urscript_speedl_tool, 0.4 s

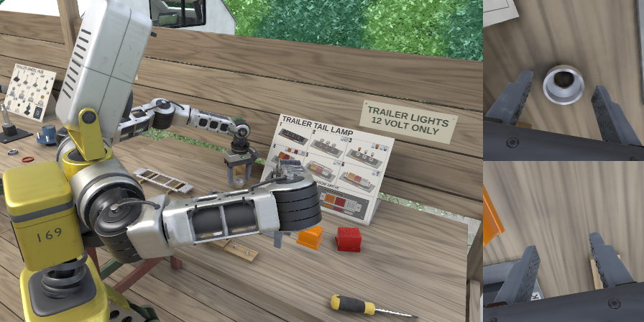R 135 620 778, 0 100 1, -51 1 -86, 54. L 11 664 1180, 0 100 0, -88 0 -48, 64. Base. Camera 1514, 1 44 90, 100 -3 0

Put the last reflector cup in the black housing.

speedl(in_tool([0.000, 0.000, 0.000, 0.00, 0.00, 0.00]), a=5) # right
rq_move(129) # right
speedl(in_tool([0.001, 0.000, 0.004, 0.00, 0.00, 0.00]), a=5) # left
rq_move(198) # left
set_base([0.000, 0.000, 0.000])
